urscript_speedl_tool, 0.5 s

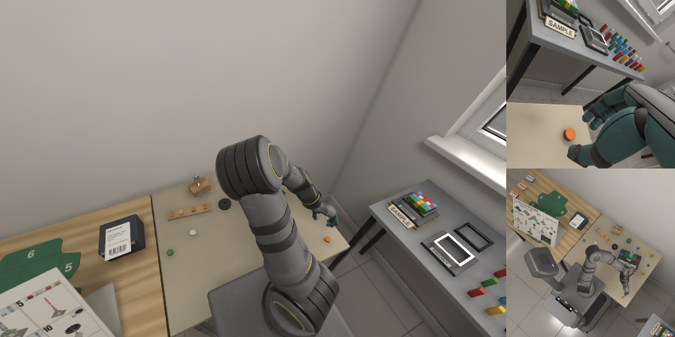R 241 656 355, 4 100 2, 92 -3 -38, 31, tips 12 18 105, 18 61 105, 3 61 105. Base. Camera 749, 0 74 67, 100 0 0

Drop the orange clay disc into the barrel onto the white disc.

speedl(in_tool([-0.018, 0.060, 0.064, 0.00, -0.01, 0.20]), a=5)
rq_move(158)
set_thumb([0.000, 0.000, 0.000])
set_index([0.000, 0.000, 0.000])
set_middle([0.000, 0.000, 0.000])
set_base([0.000, 0.000, 0.000])
